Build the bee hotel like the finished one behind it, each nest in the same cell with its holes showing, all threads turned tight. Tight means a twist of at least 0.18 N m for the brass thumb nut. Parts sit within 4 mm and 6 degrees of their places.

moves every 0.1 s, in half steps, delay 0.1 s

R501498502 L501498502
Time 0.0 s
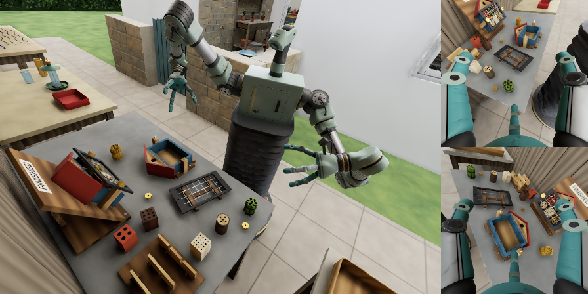C539 R463611462512548413401507491142t500418647i571541647m429541647e466530470 L577620374413544522504461592142t500582647i571459647m429459647e659646396

hold
L499498503503500497500
L495500504506498494500
L492502507512498490500
L488506508516496484500e498482486
L486508509523494480500e498474482
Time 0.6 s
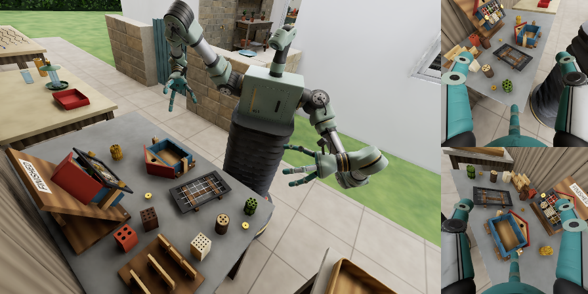C539 R463611462512548413401507491142t500418647i571541647m429541647e466530470 L576620375414546523502458591142t500582647i571459647m429459647e658645395

L482512510527492473500e497466478
L482516510533488466500e494460475
L482520510536486461500e491454471
L484524509539480456500e493450471
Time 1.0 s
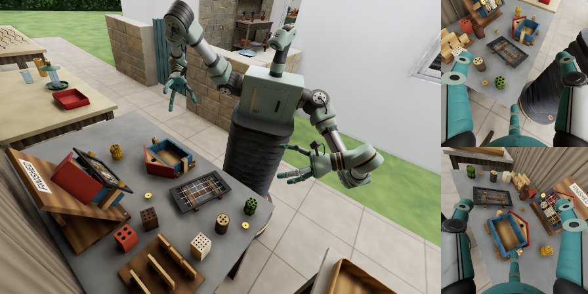C539 R463611462512548413401507491142t500418647i571541647m429541647e466530470 L573623376421555528490443582142t500582647i571459647m429459647e658639391

L485526507541474449500e494444468
L491530505541468443500e494436468
L497534503541462439500e494432468
L506536500542454434500e495430472
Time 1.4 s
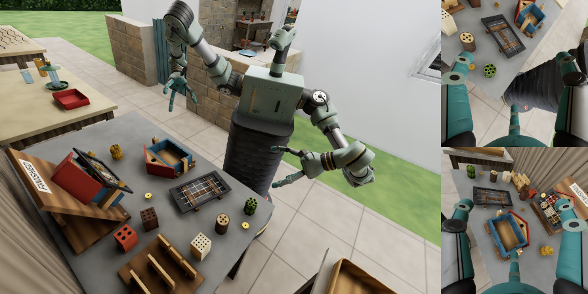C539 R463612462512548413401508491142t500418647i571541647m429541647e466530470 L571629377435569532461433563142t500582647i571459647m429459647e657629386

L515540495541446430500e498424473
L526540490537438425500e498420475
L537540484532432423500e504418480
L548538479528424422500e501420483
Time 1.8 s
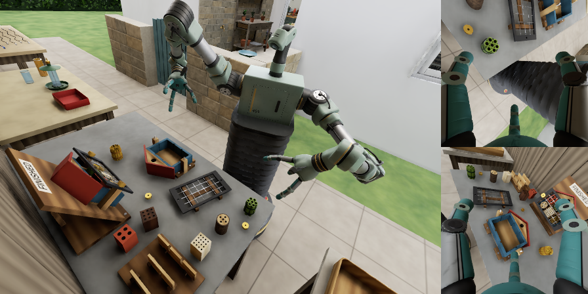C539 R463611462512548413401507491142t500418647i571541647m429541647e466530470 L573635376452581533427442535142t500582647i571459647m429459647e657620383

L559534475521416422500e507416487
L570532469518410423500e508416491
L581526466511406423500e513414496
L591520463506402425500e510418497
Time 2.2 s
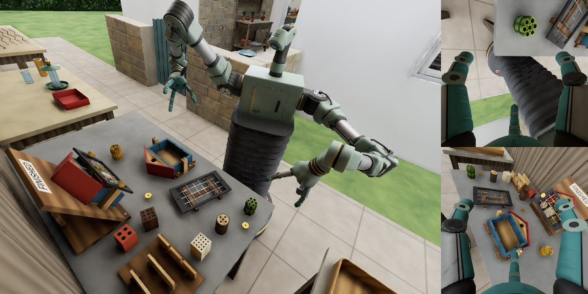C539 R462612462512548413401507491142t500418647i571541647m429541647e466530470 L582642372477592530403479489142t500582647i571459647m429459647e658607381

L599514462500398427500e511420503
L606506462496396428500e513420507
L610502463491398432500e516426510
L613496466488400437500e514428512
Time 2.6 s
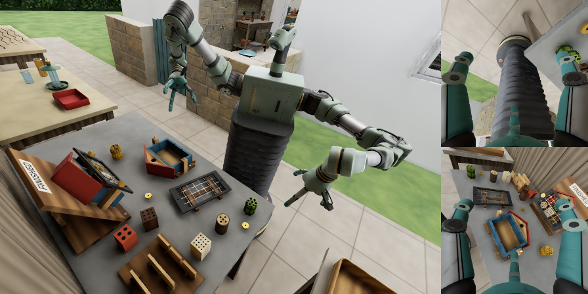C539 R463611462512548413401507491142t500418647i571541647m429541647e466530470 L598645366501596527424518438142t500582647i571459647m429459647e661594381

L614488468483402440500e517434515
L613484473482404443500e518438517
L610480478479410448500e516446516
L603478482478416450500e514450517
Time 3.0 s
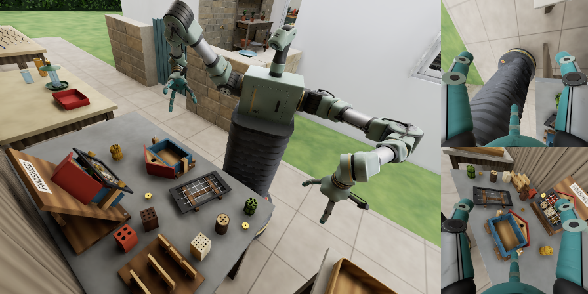C539 R463612462512548413401508491142t500418647i571541647m429541647e466530470 L617644360520595526478530407142t500582647i571459647m429459647e664583384

L599478488480422456500e514456517
L589478491481430460500e512460517
L582478495482438464500e511466515
L570478497482446470500e509468514
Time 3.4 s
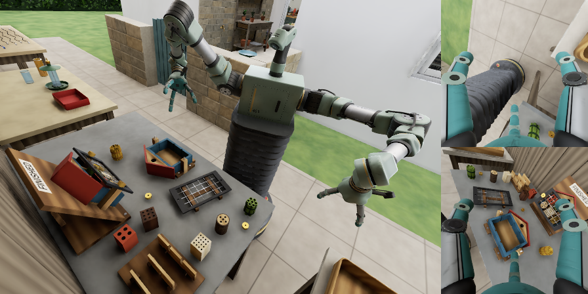C539 R463612462512548413401508491142t500418647i571541647m429541647e466530470 L634641358532591528529519406142t500582647i571459647m429459647e667575387

L561480500485454473500
L548484499487464479500
L536488501491472484500
L524492503493482490500
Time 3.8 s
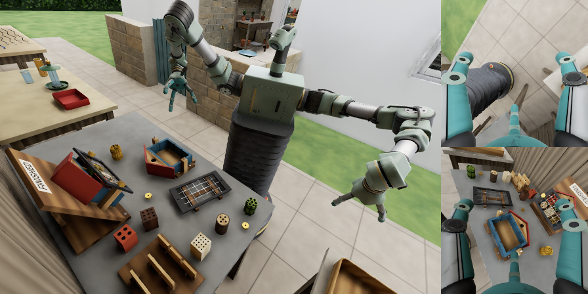C539 R463611462512548413401507491142t500418647i571541647m429541647e466530470 L644638357538588530556504417142t500582647i571459647m429459647e669570390

L513494502
hold
hold
hold
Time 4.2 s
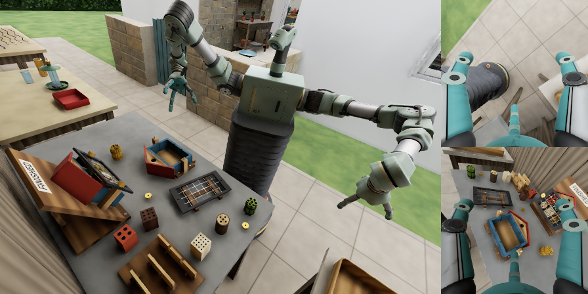C539 R463611462512548413401507491142t500418647i571541647m429541647e466530470 L647637357539587530562499422142t500582647i571459647m429459647e671570391

hold
hold
L501496504
L502496506
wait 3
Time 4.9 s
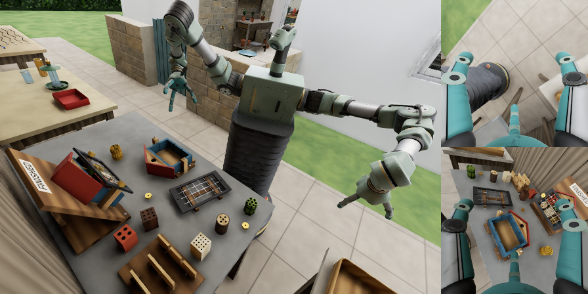C539 R463611462512548413401507491142t500418647i571541647m429541647e466530470 L648637358540587530562499422142t500582647i571459647m429459647e671570391

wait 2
R501498504
R502500506503498501500
R503504510505496503500
R506506511508494504500
R506510513510492505500e498512475
R507510517513490507500e499516471
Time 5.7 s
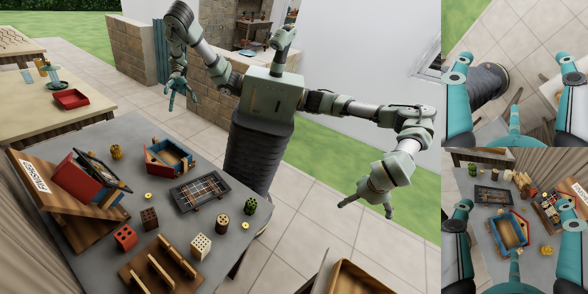C539 R463612463513550414401507489142t500418647i571541647m429541647e466530469 L648637358539587530562499422142t500582647i571459647m429459647e671570391

R506514519513488507500e495520464
R507514523515486508500e497522463
R510516524517486507500e496524459
R511516528519484509500e497526457
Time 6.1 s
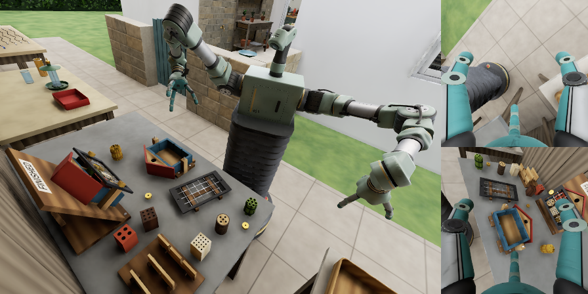C539 R464615466516556419401504483142t500418647i571541647m429541647e465533465 L648637358539587530562499422142t500582647i571459647m429459647e671570391

R512518532521480508500e496530453
R513518536524478509500e495534451
R515518539526474509500e496538449
R515516541528472508500e498542446
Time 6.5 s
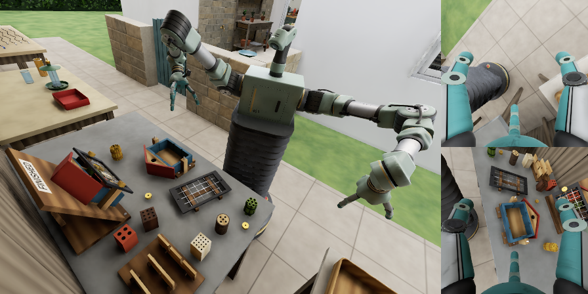C539 R466618471521566428404502474142t500418647i571541647m429541647e464537459 L648637358540587530562499422142t500582647i571459647m429459647e671570391

R516514545527470506500e497548444
R518512549529468505500e496554442
R519508553530466503500e496558442
R519504555532464502500e498564440
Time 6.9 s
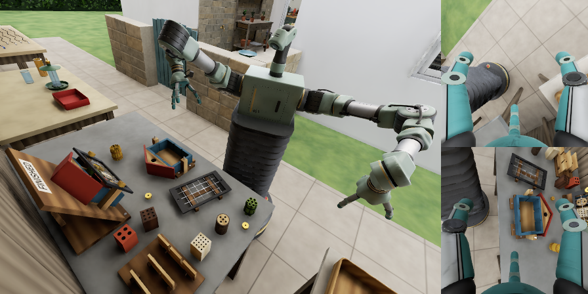C539 R469622479529579445410503457142t500418647i571541647m429541647e463546449 L648637358539587530562499422142t500582647i571459647m429459647e671570391

R520500557532460500500e498568440
R522494556532458496500e500574439
R523488558534456494500e500580441
R523482558534456489500e503586442
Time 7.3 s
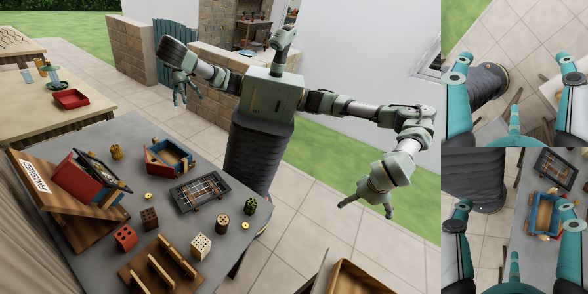C539 R472622487537586465420511441142t500418647i571541647m429541647e462554442 L648637358539587530562499422142t500582647i571459647m429459647e671570391

R523476558536454487500e503596444
R521470554536454482500e506600448
R522460550535454476500e508602451
R522452543537456471500e511608457
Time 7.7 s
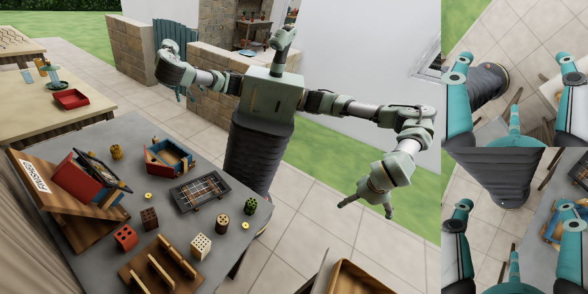C539 R476619497548587494438529427142t500418647i571541647m429541647e462569434 L648637358539587530562499422142t500582647i571459647m429459647e671570391

R522444535540462466500e515614460
R524436522547472462500e523622459
R528428502558490458500e533628458
R534422475576512461500e544630461
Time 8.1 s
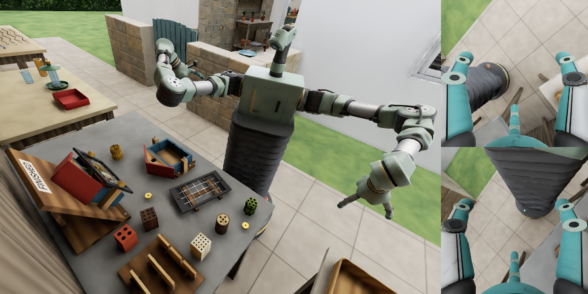C539 R479610504560576524462554425142t500418647i571541647m429541647e464587427 L648637358539587530562499422142t500582647i571459647m429459647e671570391

R535426453592532471500e555614462
R533436439598542484500e560590464
R530448436599544496500e559566469
R526456437600542506500e558550471
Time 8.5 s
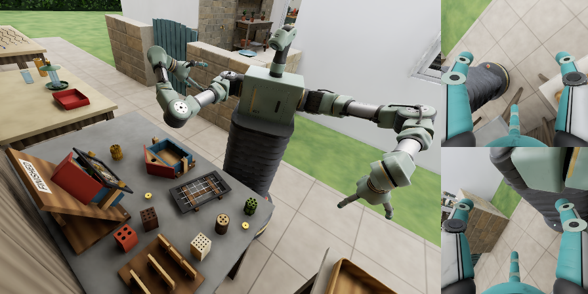C539 R485598499576547545468587463142t500418647i571541647m429541647e471606422 L648637358540587530562499422142t500582647i571459647m429459647e671570391

R522462438602538510500e555542474
R522462436607534512500e552538479
R521462433612532515500e549534482 L499496503
R521458426622530516500e544538488
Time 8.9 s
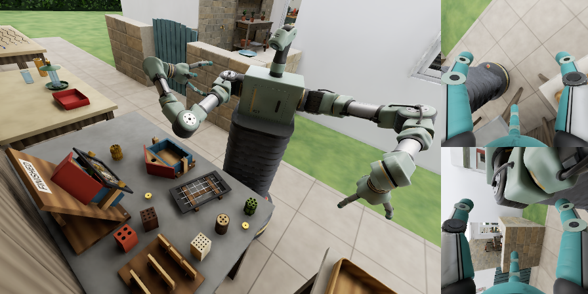C539 R490590488585523548462590523142t500418647i571541647m429541647e480614418 L648637358539587530562499422142t500582647i571459647m429459647e671570391

R519452421624532513500e534540494
R516446419613536504500e506546511
R511442421578548496500e466548532
R504446432536558493500e429544554
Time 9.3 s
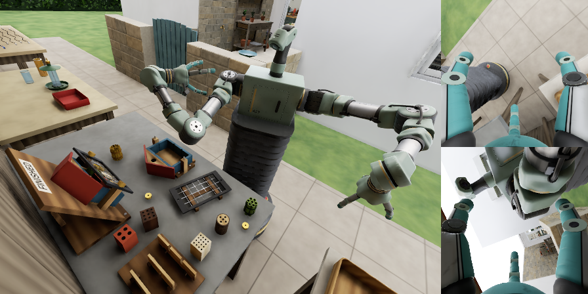C539 R493582474592500540465550579142t500418647i571541647m429541647e486620417 L648637358539587530562499422142t500582647i571459647m429459647e671570391

R497456444497562499500e409536569
R494466454473560507500e403528577
R492474461460554513500e408522580
R490482461456550520500e413518582
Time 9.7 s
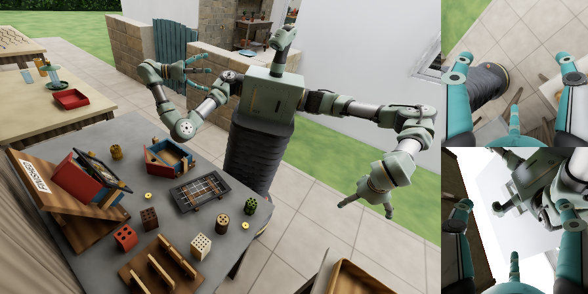C539 R494575463599495509494541591142t500418647i571541647m429541647e473625425 L647637358539587530562499422142t500582647i571459647m429459647e671569391

R488486462454548527500e414508586
R487490460455544537500e415502590
R488496456458542547500e417496596
R493504450470538558500e417482602
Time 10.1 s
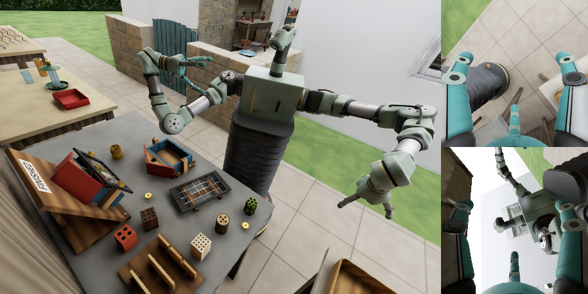C539 R492573455598507481510563577142t500418647i571541647m429541647e459626438 L647637358539587530562499422142t500582647i571459647m429459647e671570391

R501512445488532562500e424468598
R515518447512524559500e436456581
R527524454532518549500e453450557
R539528463548516537500e467450536
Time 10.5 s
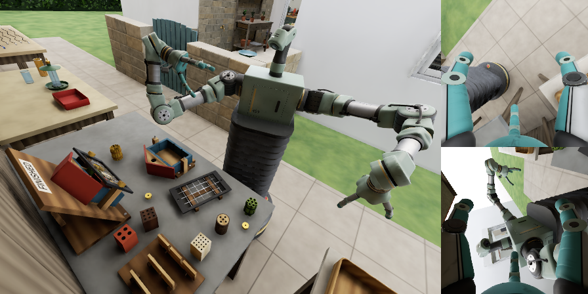C539 R491575446586535462501572569142t500418647i571541647m429541647e446622453 L647637358540587530562499422142t500582647i571459647m429459647e671570391

R543530472557516528500e478450522
R545534482562518524500e483450514
R544536488564520522500e487452511
R541538496562522522500e487454511
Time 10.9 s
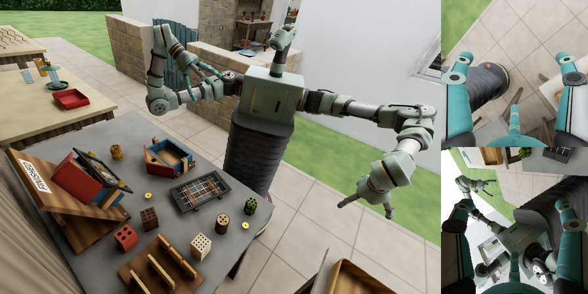C539 R497581440573562470495549587142t500418647i571541647m429541647e441613458 L647637358540587530562499422142t500582647i571459647m429459647e671570391

R538538501561524521500e488456510
R535540506559526521500e490456509
R531540511559526521500e492456509
R528540514559528521500e491460511
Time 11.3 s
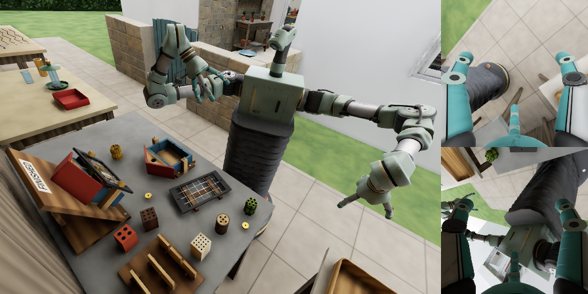C539 R503588440561578486503515599142t500418647i571541647m429541647e439605459 L647637358540587530562499422142t500582647i571459647m429459647e671570391

R522540518557530520500e495462510
R518540517555532520500e493466511
R513540515548530520500e493466513 Le494502495
R511542507542530520500e496466514
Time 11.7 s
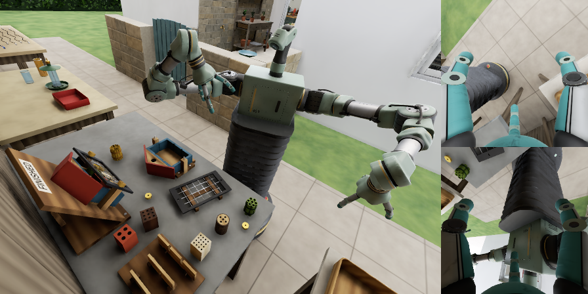C539 R507595443550587504519484597142t500418647i571541647m429541647e438598461 L647637358540587530562499422142t500582647i571459647m429459647e671569391

R506544498532526521500e495472512
R501546485521522521500e494472514
R495550472508516518500e496476514
R489554457497508518500e495476516
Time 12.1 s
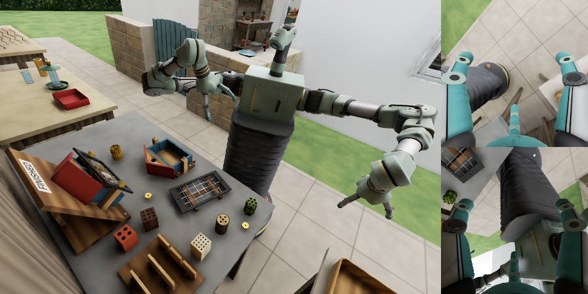C539 R508603443540590516537468587142t500418647i571541647m429541647e438593463 L647637358540587530562499422142t500582647i571459647m429459647e671570391

R482556445486502517500e496480514
R473560435476494518500e496482514 Le491494497
R465558429471488520500e496484514
R457558425465480522500e497482516
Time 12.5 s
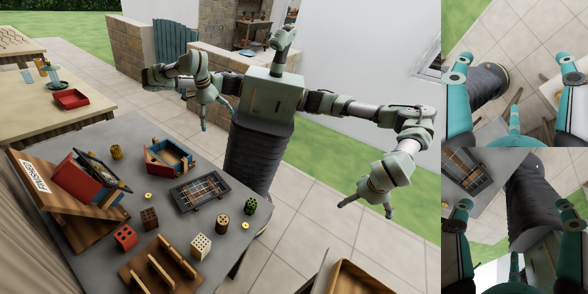C539 R505613434532594511542476588142t500418647i571541647m429541647e437589465 L647637358539587530562499422142t500582647i571459647m429459647e671570391

R451556423464476524500e498484513
R445552425463472529500e497490511
R440546429465470530500e497490511
R439542433468468531500e495494512
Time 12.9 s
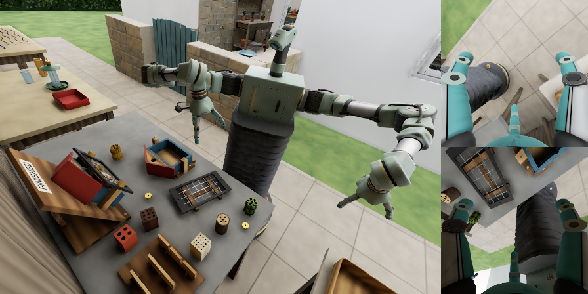C539 R497622421519598495532498595142t500418647i571541647m429541647e436587468 L647637358540587530562499422142t500582647i571459647m429459647e671569391

R439538440470468532500e497490511
R439534446473468534500e499492509
R441528454477468533500e499494509
R443524459481468531500e499494509
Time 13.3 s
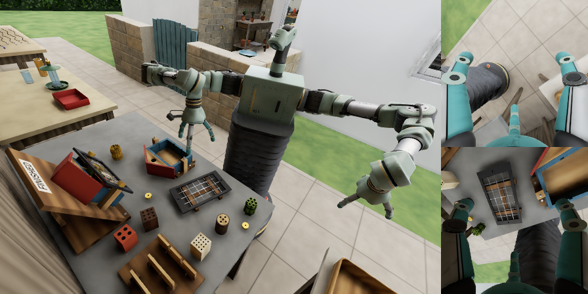C539 R487629410504598481513519597142t500418647i571541647m429541647e436585470 L647637358540587530562499422142t500582647i571459647m429459647e671569391

R447520464482470531500e499494509
R450518468484472530500
R454516473486474530500
R459514475489476526500
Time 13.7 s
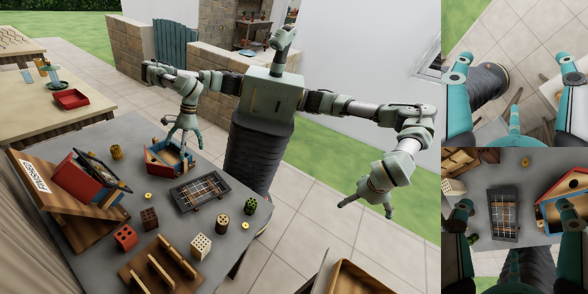C539 R476634402491595469489530595142t500418647i571541647m429541647e435584472 L647637358539587530562499422142t500582647i571459647m429459647e671569391

R462512480493478523500e499496504
R467508483494480521500
R471506488493482519500
R476504491495486516500
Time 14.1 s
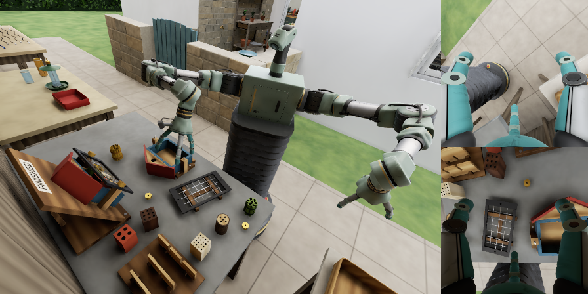C539 R470636398483591463474532591142t500418647i571541647m429541647e435584474 L647637358539587530562499422142t500582647i571459647m429459647e671569391

R481504493496488514500
R486502494497490511500
R488500495
R493500498499496504500
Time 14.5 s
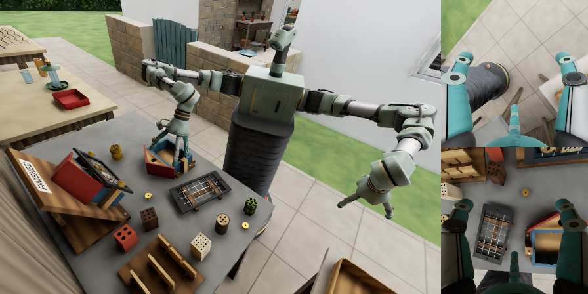C539 R467637396479589460465532588142t500418647i571541647m429541647e435584474 L647637358539587530562499422142t500582647i571459647m429459647e671569391

R498498501499498503500
R501498502
hold
hold
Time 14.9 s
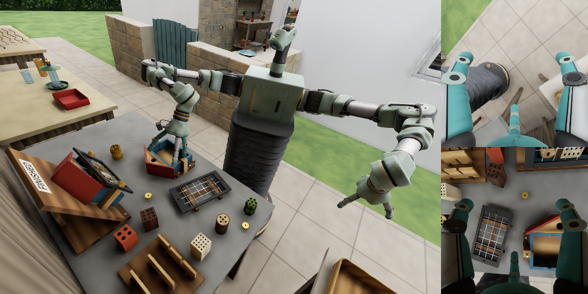C539 R466637396478588459463531587142t500418647i571541647m429541647e435584474 L647637358539587530562499422142t500582647i571459647m429459647e671569391

hold
hold
R501496504
hold
R501494504
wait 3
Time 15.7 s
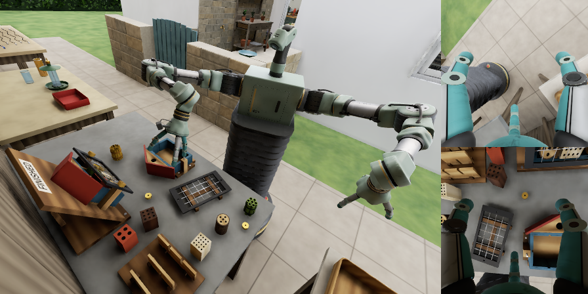C539 R466637396478588459463531587142t500418647i571541647m429541647e434584475 L647637358539587530562499422142t500582647i571459647m429459647e671569391

hold
B500500496
B501500489
B501500481
B502500473
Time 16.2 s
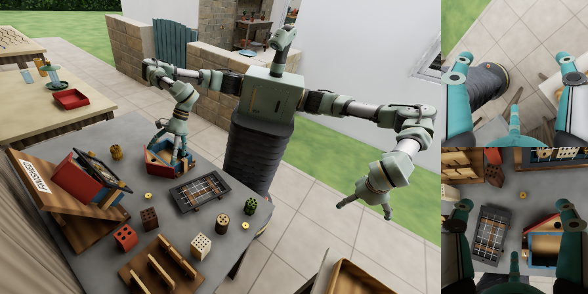C539 R464636398477588459465531588142t500418647i571541647m429541647e434584476 L645637356540587530561499420142t500582647i571459647m429459647e669569390

B503500465
B503499457
B503499450
B504499444
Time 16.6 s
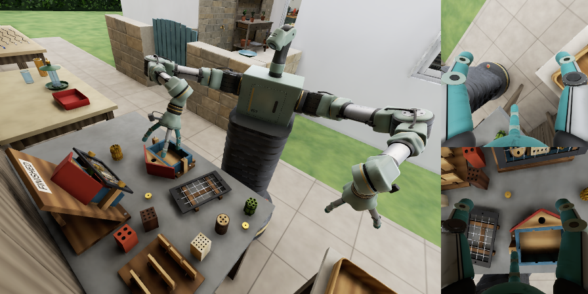C539 R455637409472588462474531591142t500418647i571541647m429541647e433584489 L630637349543587525552499415142t500582647i571459647m429459647e659569381

B505500438
B505500432
B505499427
B505499422
